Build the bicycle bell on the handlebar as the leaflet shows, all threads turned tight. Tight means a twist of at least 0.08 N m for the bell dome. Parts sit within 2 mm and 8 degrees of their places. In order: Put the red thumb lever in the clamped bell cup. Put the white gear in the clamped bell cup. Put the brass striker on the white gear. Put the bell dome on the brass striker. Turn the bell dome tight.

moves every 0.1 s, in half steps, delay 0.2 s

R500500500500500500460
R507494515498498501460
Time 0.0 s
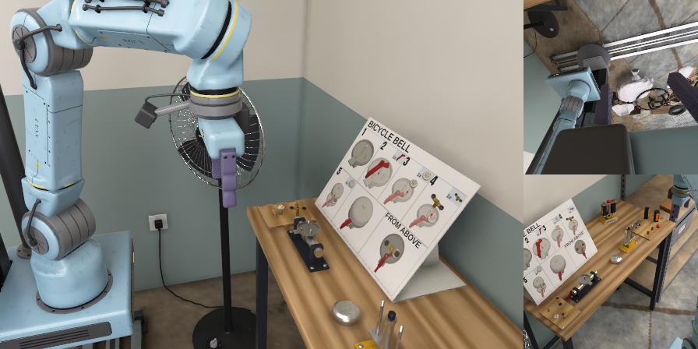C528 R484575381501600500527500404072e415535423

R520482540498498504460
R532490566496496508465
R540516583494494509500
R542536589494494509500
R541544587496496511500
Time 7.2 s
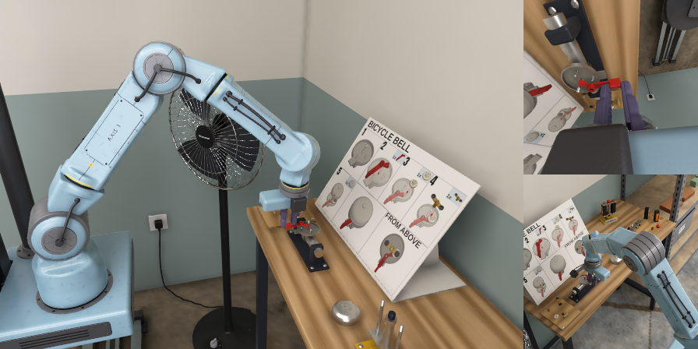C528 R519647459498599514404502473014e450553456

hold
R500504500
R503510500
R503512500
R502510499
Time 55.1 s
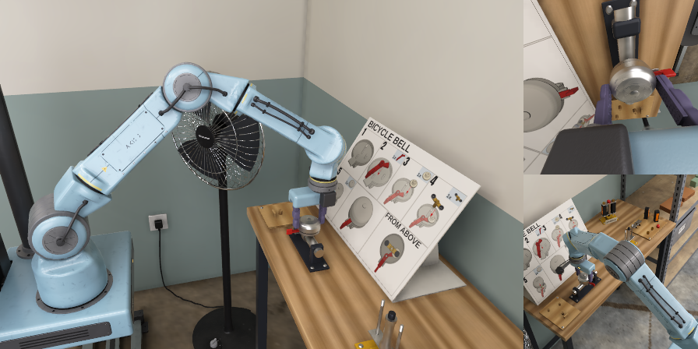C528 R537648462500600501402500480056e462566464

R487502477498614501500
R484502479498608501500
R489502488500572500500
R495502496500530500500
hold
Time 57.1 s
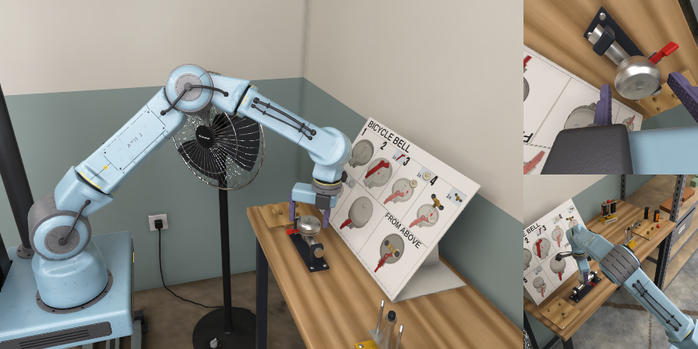C528 R538647459500600500403500523072e462568467

R490498533500384500500
R482500529500386500500
R475500524501388502500
R471500517501386502500
R468500511500384500500
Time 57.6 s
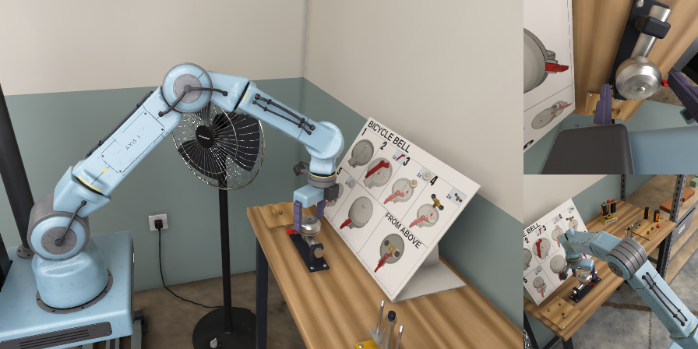C528 R536647467500600500434500425072e461564461

R466500505500384500500
R466498498500386500500
R467500490500386500500
R469500483500388500500
R475500477500386500500
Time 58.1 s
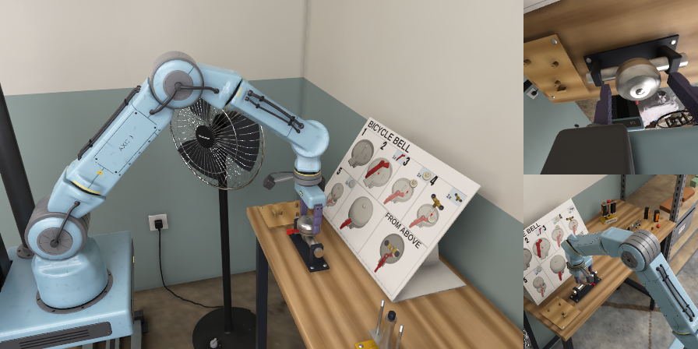C528 R527647469500600500536500407072e458558453

R481498475501390502500
R487500470501392502500
R493500468502394499500
R500500467502396499500
R505500471500398500500
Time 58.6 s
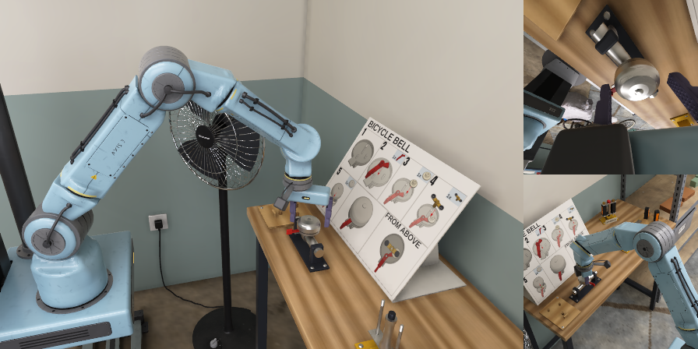C528 R521647462500600500599500485072e456554440

R512502473500396500500
R516500475500400500500
R518502481500416500500
R518506494500440500500
R514508502500462500500
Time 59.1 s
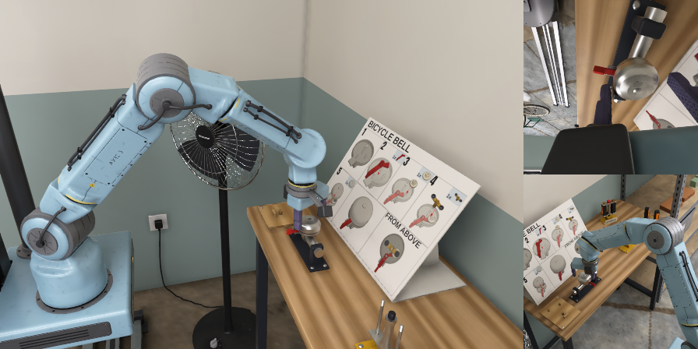C528 R524647454500600500569500572072e458556429

R510506503500480500478
R504502502500492500500
hold
hold
hold
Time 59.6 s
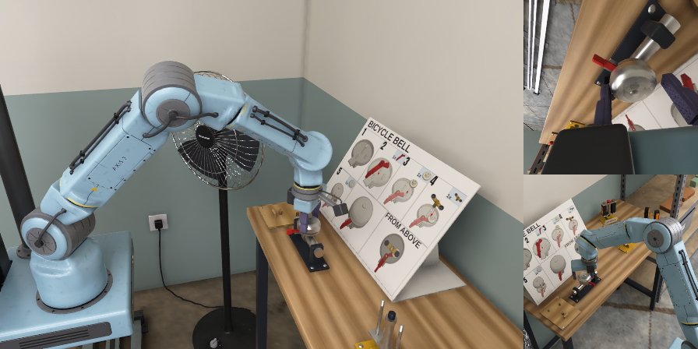C528 R526648454500600500548500588059e460559426

hold
hold
R494500509501528502490
R487502515501570502500
R484502522500596500500
R487502525500606500500
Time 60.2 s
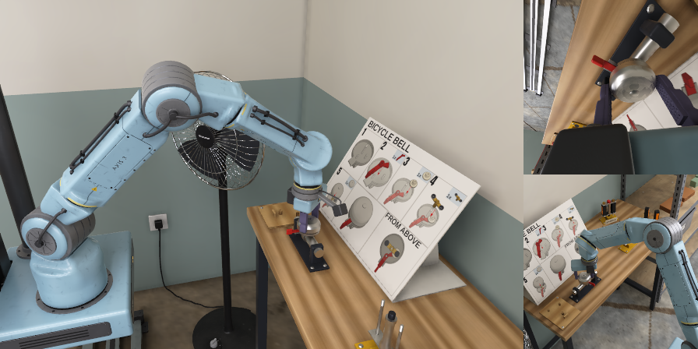C528 R526648454500600500555500583056e460559427

R492502529500608500500
R497502530500608500500
R503502530500608500500
R509502531500610500500
R515502529500610500500
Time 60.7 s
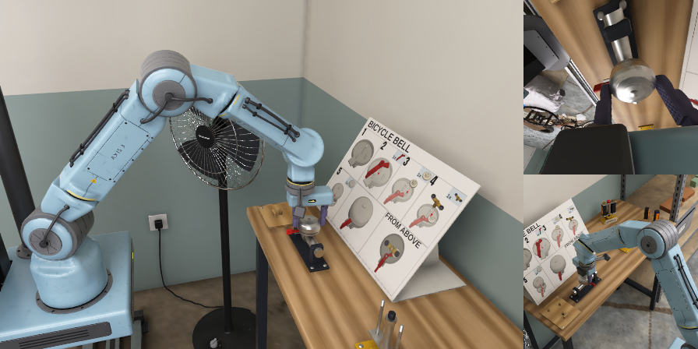C528 R523648460500600500600500503056e457556437

R519502525500610500500
R524502522500614500500
R528502517500614500500
R531502511499616498500
R534502505499618498500
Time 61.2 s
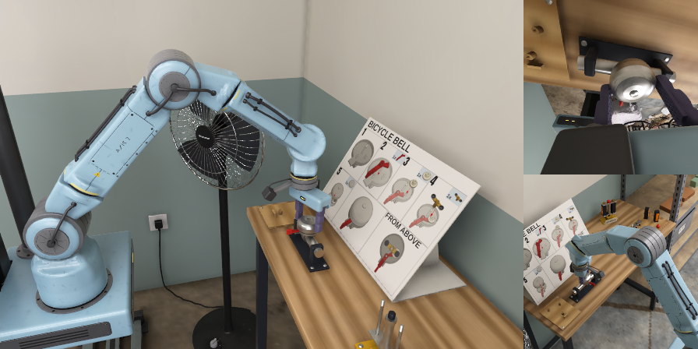C528 R526648466500600500553500415056e458557449

R532502499499616498500
R531502491499616498500
R528502487499616498500
R523502480497616500500
R519502475497616500500
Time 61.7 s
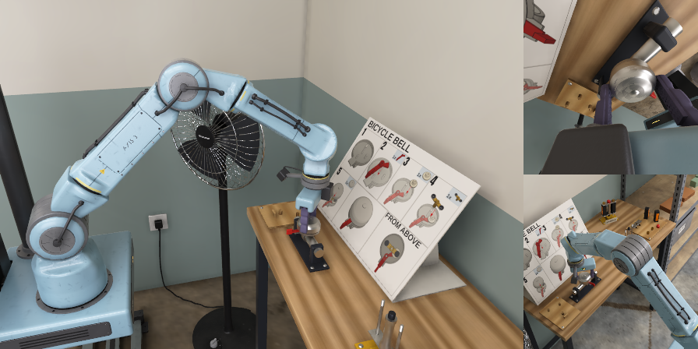C528 R533648467499600501450501413056e460562459

R512502473497618500500
R505502471497618500500
R498502471498616501500
R494502472498618501500
R486502475498614501500e493516540
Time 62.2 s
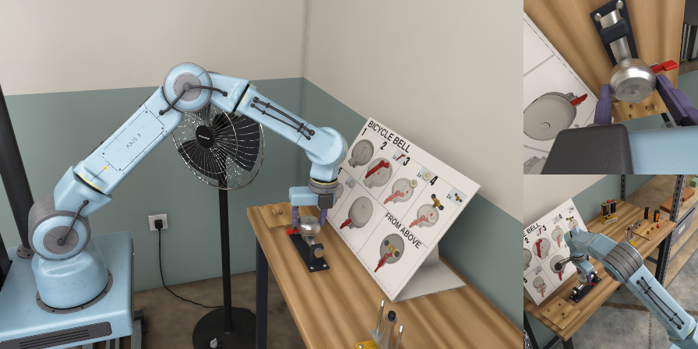C528 R537648461500600501400500502056e462566466

R484502479498608501500
R489502488498568501500
hold
hold
hold
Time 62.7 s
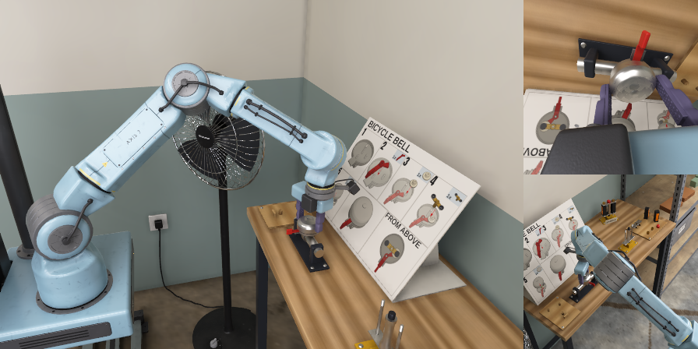C528 R534648455501600501443500582056e460569474

R500502500500502500516
hold
hold
hold
R504496499500488500500
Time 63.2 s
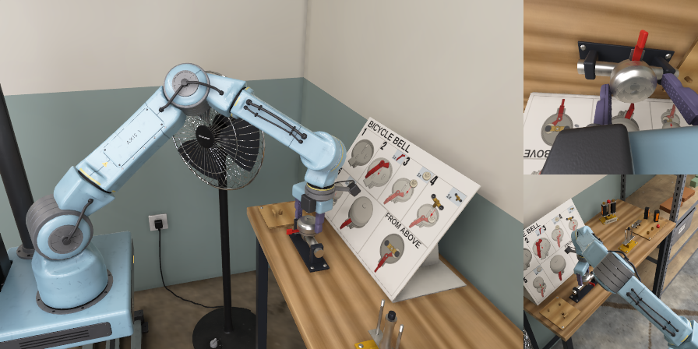C528 R534649455500600501445500583071e460569474

R513492498500468500500
R520492503500440500500
R521496517500410500500
R516498528500390500500
R510500533500386500500
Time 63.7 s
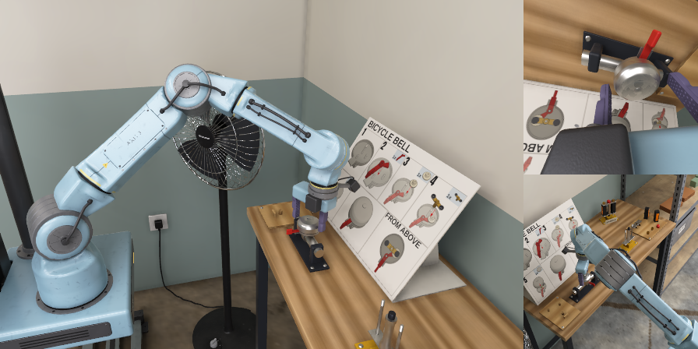C528 R536648455500600500426500568072e461569471

R502500536500382500500
R494500535500384500500
R489498531500388500500
R482500529501388502500
R475500524501384502500
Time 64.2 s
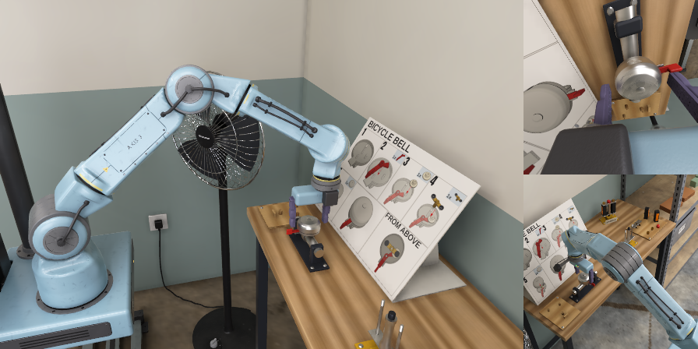C528 R538647463500600500406500467072e462566464

R471500517500384500500
R466500511500384500500
R465500504500386500500
R466498495500386500500
R467500490500384500500
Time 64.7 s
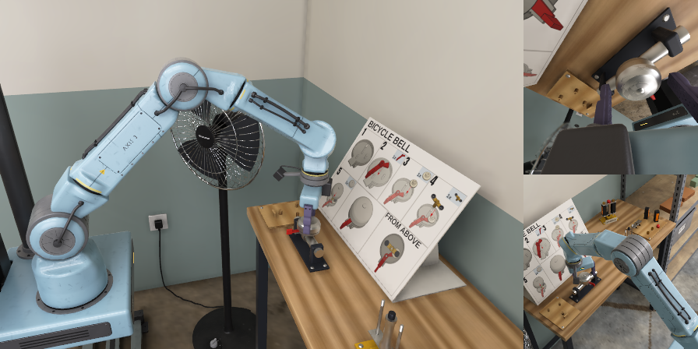C528 R531647469500600500485500401072e459561457

R471500482500384500500
R476500475501390502500
R481498472501390502500
R488500471502394499500
R493500470502396499500
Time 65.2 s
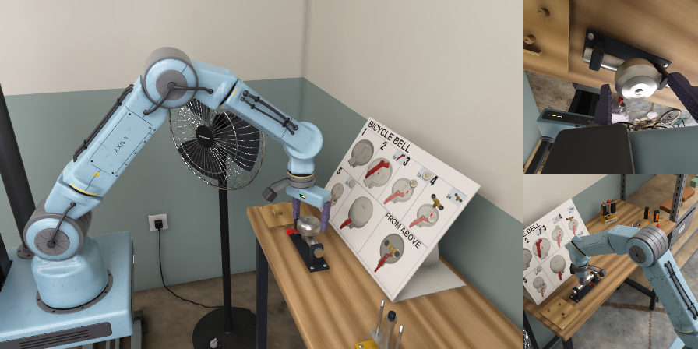C528 R523647466500600500580500441072e456555446

R500500470500398500500
R507500470500396500500
R513500470500396500500
R518500474500398500500
R518504484500418500500
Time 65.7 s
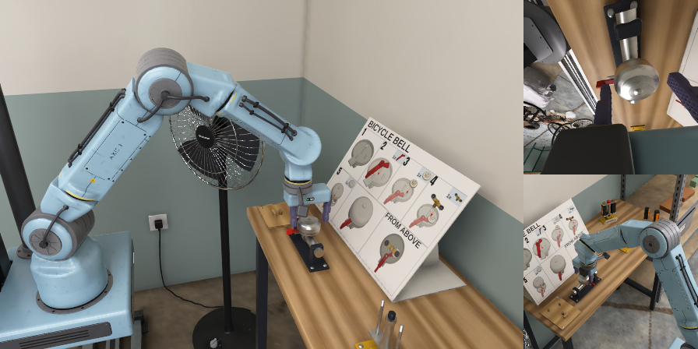C528 R522647458500600500594500535072e456555433

R518508494500440500500
R514506502500466500500
R508504504501482502478
R504502502500492500500
hold
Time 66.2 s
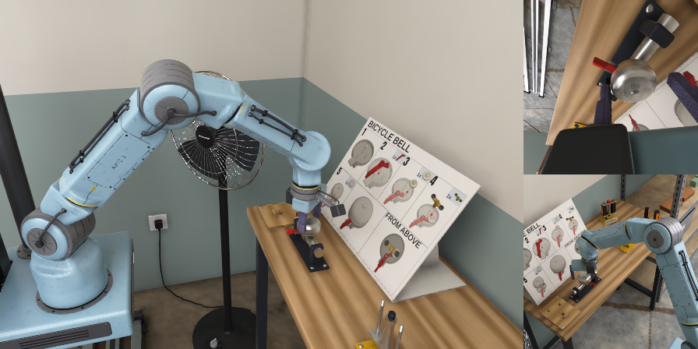C528 R526648454500600500552500586072e460559427

hold
hold
hold
hold
R494500509500532500490
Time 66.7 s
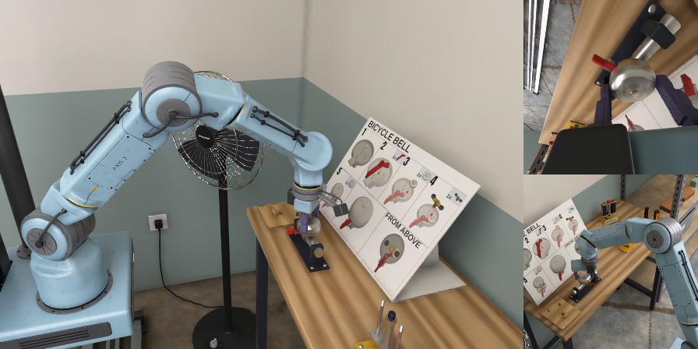C528 R527648454500600500548500588056e460559426

R487502515500574500500
R484502522500596500500
R487502525500606500500
R492502529500608500500
R496502531500608500500
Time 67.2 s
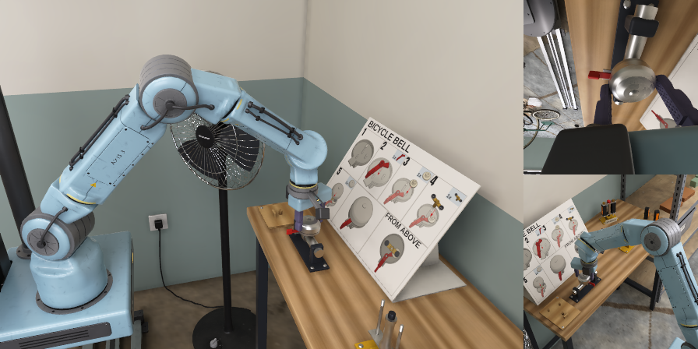C528 R524648456500600500587500550056e459557431

R503502530500608500500
R509502531500610500500
R513502528500606500500
R519502525500608500500
R524502522500608500500
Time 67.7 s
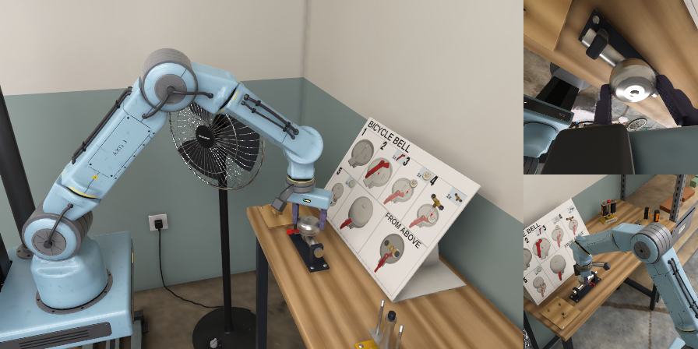C528 R523648463500600500588500453056e457556442

R526502518499606498500
R528502511499608498500
R529502505500606497500
R530502500499610498500
R529502495499606498500
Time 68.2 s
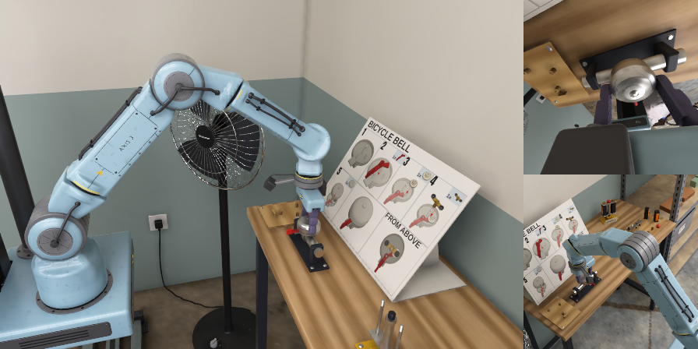C528 R529648467499600500507500400056e458559453

R527502489499608498500
R525502483499608498500
R520502480497610500500
R515502476497606500500
R511502474497604500500
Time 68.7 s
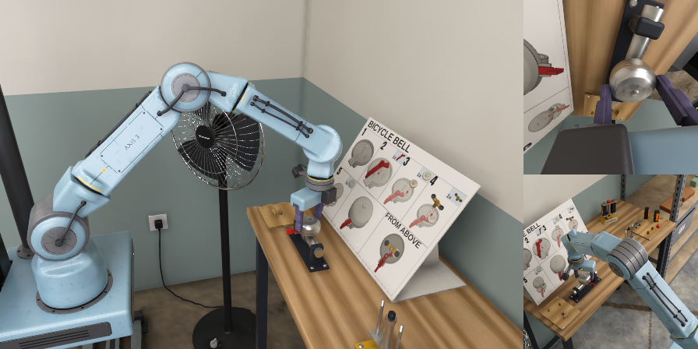C528 R535648465500600501420501440056e461564461

R505502476497594500500
R501502479498578501500
R499502483498562501500
R498502487498548501500
R497502490498538501500
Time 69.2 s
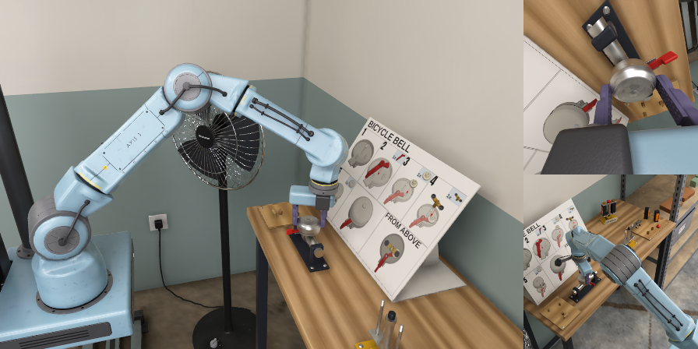C528 R537649459500600501402500520056e462567467

R498502494500532500500
R499500496500528500500
R499500496500520500500
hold
hold
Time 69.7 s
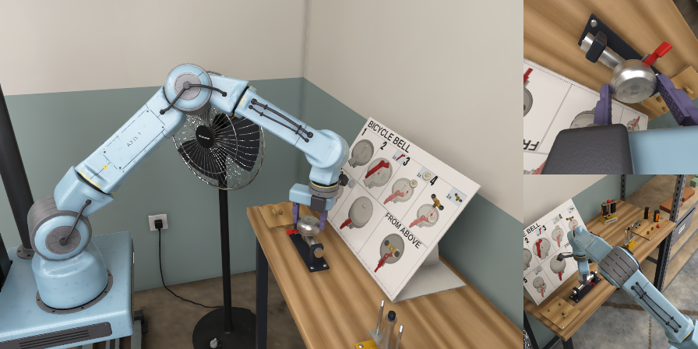C528 R536649457500600500410500545057e462568469

R500500500500504500515
hold
hold
hold
hold
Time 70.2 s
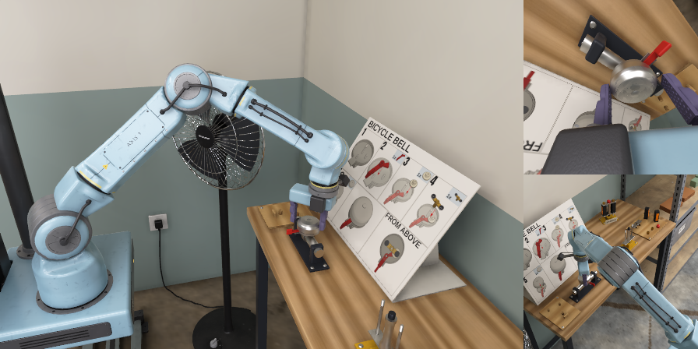C528 R536649457500600501411500546071e461568469

R503498498
R508496497
R509484496
R503466498
R490448497
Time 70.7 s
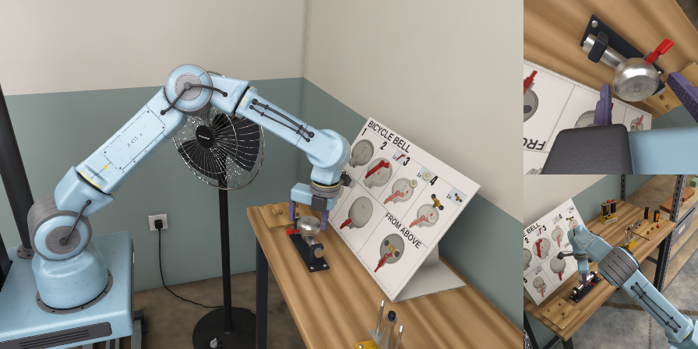C528 R537648457500600500412500547072e462568469

R475440494
R463436488
R455438487
R459446489
R467458493
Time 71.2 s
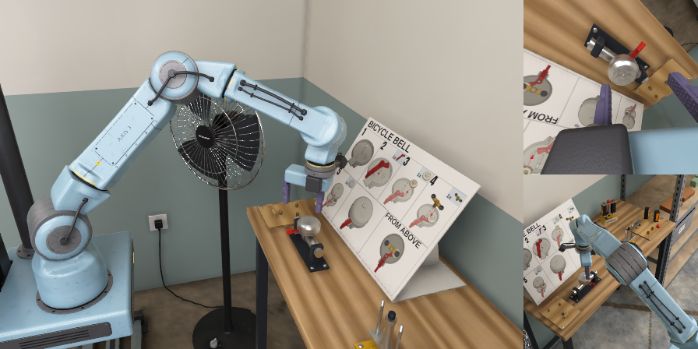C528 R532633455500600501412500547072e456561467

R481476495
hold
hold
hold
hold
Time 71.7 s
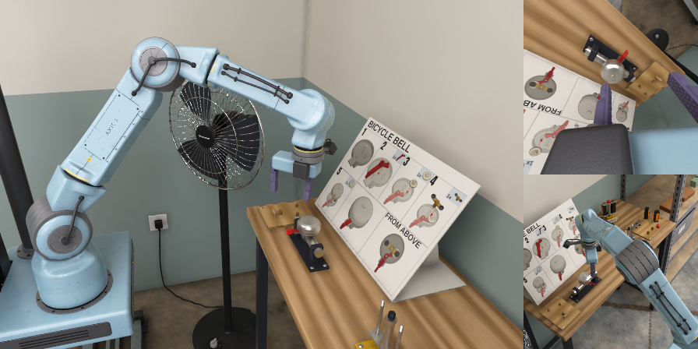C528 R525625453500600501412500547072e448554465

R500500500
hold
hold
hold
hold
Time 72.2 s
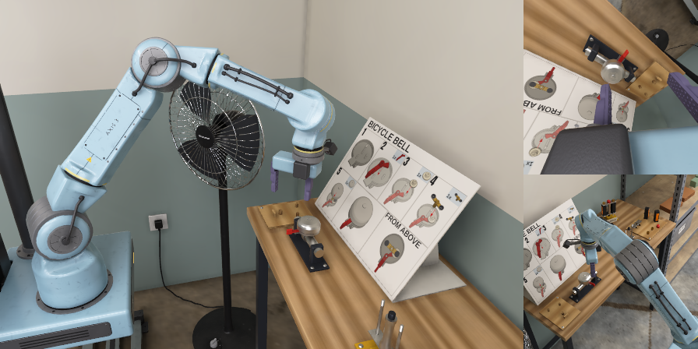C528 R525626453500600501412500547072e448554465

hold
hold
hold
hold
hold
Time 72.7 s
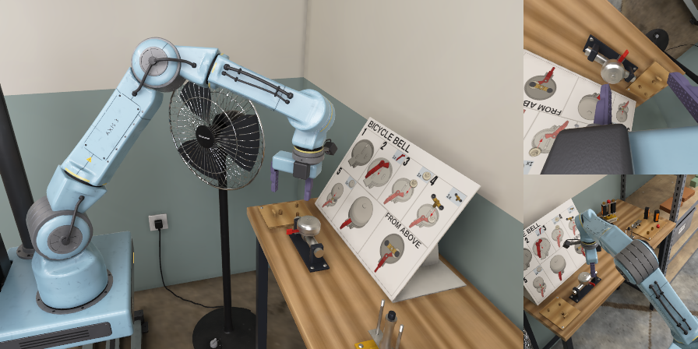C528 R525626453500600501412500547072e448554465

done
